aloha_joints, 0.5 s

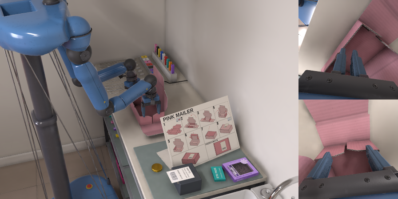R joints -15 10 94 0 -104 -68, 479 -110 82, 0 0 -100, -99 13 0, 84. L joints -22 5 105 4 -107 -49, 441 54 114, 4 -8 -100, 95 30 1, 16. Torso joints 831. Base. Camera -220 -1601 1238, 35 76 -54, 90 -43 -2
[-0.384, 0.096, 1.841, 0.066, -1.868, -0.860, 0.17, -0.255, 0.169, 1.648, 0.004, -1.818, -1.183, 0.90, 0.831, 0.000, 0.000, 0.000]

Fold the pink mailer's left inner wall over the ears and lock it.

[-0.157, 0.095, 1.843, 0.137, -1.820, -0.387, 0.17, -0.257, 0.161, 1.629, 0.002, -1.789, -1.180, 0.90, 0.830, 0.000, 0.000, 0.000]
